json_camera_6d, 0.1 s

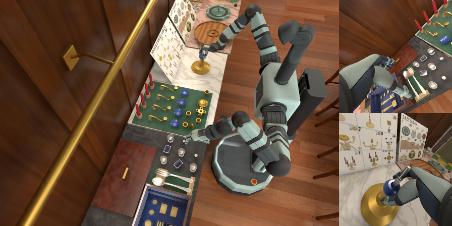R 243 -428 1750, -37 60 71, -22 -80 56, 58, tips 13 4 105, 20 74 105, 5 75 105, -8 34 54. L 132 131 1101, 2 56 83, 98 14 -12, 81, tips 13 10 103, 18 -89 104, 3 -89 105, -11 -90 102. Base. Camera 1344, -2 -56 -83
{"right": {"position": [0.243, -0.428, 1.750], "rotation": [-0.903, -0.054, -0.426, -0.218, -0.796, 0.564], "gripper": 0.058, "thumb": [0.013, 0.004, 0.105], "index": [0.020, 0.074, 0.105], "middle": [0.005, 0.075, 0.105], "ring": [-0.008, 0.034, 0.054]}, "left": {"position": [0.132, 0.131, 1.101], "rotation": [0.183, -0.816, 0.549, 0.983, 0.140, -0.119], "gripper": 0.081, "thumb": [0.013, 0.010, 0.103], "index": [0.018, -0.089, 0.104], "middle": [0.003, -0.089, 0.105], "ring": [-0.011, -0.090, 0.102]}, "base": [0.000, 0.000, 0.000]}

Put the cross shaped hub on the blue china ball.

{"right": {"position": [0.250, -0.440, 1.735], "rotation": [-0.903, -0.054, -0.426, -0.218, -0.797, 0.563], "gripper": 0.071, "thumb": [0.013, -0.004, 0.105], "index": [0.020, 0.082, 0.105], "middle": [0.005, 0.082, 0.105], "ring": [-0.008, 0.034, 0.055]}, "left": {"position": [0.132, 0.131, 1.101], "rotation": [0.183, -0.816, 0.549, 0.983, 0.140, -0.119], "gripper": 0.081, "thumb": [0.013, 0.010, 0.103], "index": [0.018, -0.089, 0.104], "middle": [0.003, -0.089, 0.105], "ring": [-0.011, -0.090, 0.102]}, "base": [0.000, 0.000, 0.000]}
